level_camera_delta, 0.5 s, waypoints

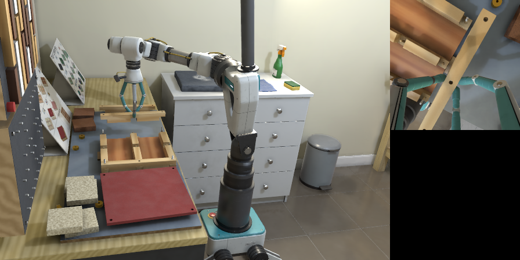R -223 658 1524, 1 100 -2, -23 2 97, 21, tips 0 -26 199, 11 7 197, -8 7 197. Base. Camera 784, 3 43 90, 100 -7 0

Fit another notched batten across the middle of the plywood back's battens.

R530504359497500500485t500518495i502490499m500486498 B500500500
